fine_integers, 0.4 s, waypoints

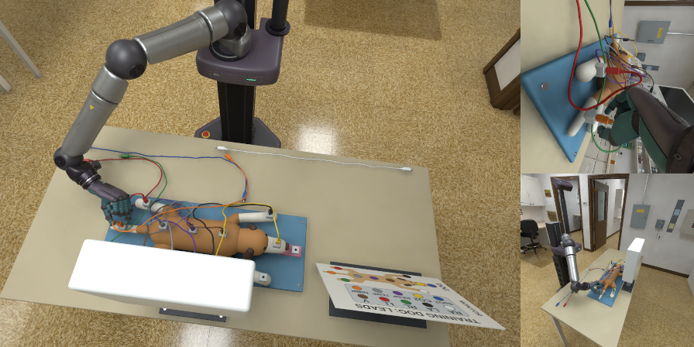R 657 -258 79, 79 18 -59, -17 98 7, 14, tips 15 27 124, 15 68 125, 6 44 71, -10 41 64, -21 39 59. Base. Camera 920 159 1079, -44 0 -90, -12 99 5
65737,-25815,7917,-1480,21995,1770,1398,1513,2691,12403,1491,6793,12493,610,4387,7101,-975,4123,6418,-2147,3923,5931,0,0,0

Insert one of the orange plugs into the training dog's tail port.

60197,-26661,12044,-1479,21999,1764,1330,1509,2715,12385,1511,6640,12521,638,4375,7400,-976,4053,6621,-2113,3950,5947,-4,-1,1
